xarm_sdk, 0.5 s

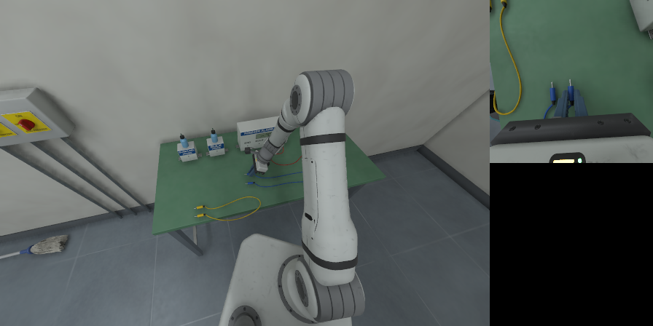R 471 274 37, -14 38 -91, 93 35 1, 10. Base. Head 16 52. Camera -4 171 735, 60 17 -78, 28 -96 0
arm.set_servo_cartesian([471.2, 274.0, 37.3, 179.6, -24.1, 111.0])
arm.set_gripper_position(78)
base.move(0.0, 0.0, 0.0)
head.move(16.0, 51.7)

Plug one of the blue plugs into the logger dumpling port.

arm.set_servo_cartesian([513.1, 254.0, 84.0, 178.7, -23.4, 92.9])
arm.set_gripper_position(0)
head.move(15.9, 51.7)
